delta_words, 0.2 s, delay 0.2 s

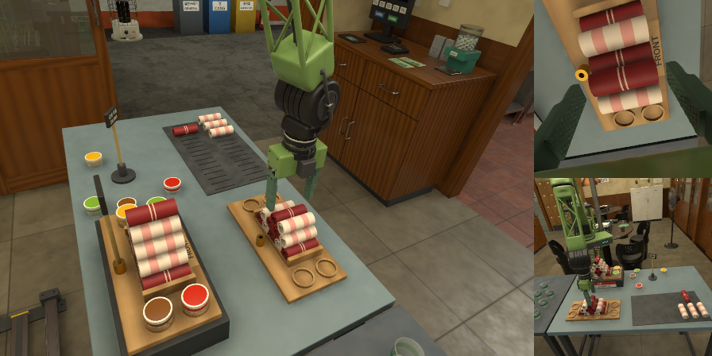R 95 478 565, 0 100 0, 88 -1 47, 87. Base. Camera 595, 6 60 80, 100 -9 0

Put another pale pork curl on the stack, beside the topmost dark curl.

R left 34 up 11 away 76 tipaway 0 open 6 B500500500
